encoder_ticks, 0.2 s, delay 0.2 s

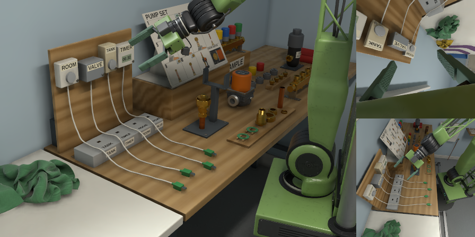R joints 1 -4 138 113 22 21, 614 75 348, 77 34 -54, -60 68 -43, 104. Torso joints 542. Base. Camera 67 1294 756, 29 -86 -42, -94 -33 3
2058,2007,3613,3334,2302,2283,104,542,0,0,2048

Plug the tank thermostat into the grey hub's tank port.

2059,2008,3613,3332,2304,2284,104,542,-11,-37,2115
